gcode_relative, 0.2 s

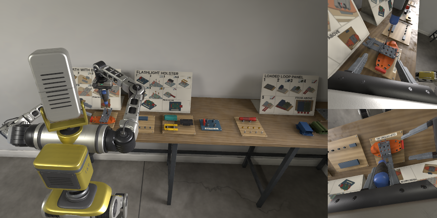R 499 -6 185, 0 -1 -100, -2 100 -1, 29. L 477 104 88, 23 -79 -57, -96 -28 0, 80. Base. Camera -571 -389 916, 80 0 -60, 3 -100 4

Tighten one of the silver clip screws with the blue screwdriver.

T1 G91 G1 X-0.4 Y-0.1 Z-1.7 A0.0 B0.0 C0.0 S20.2
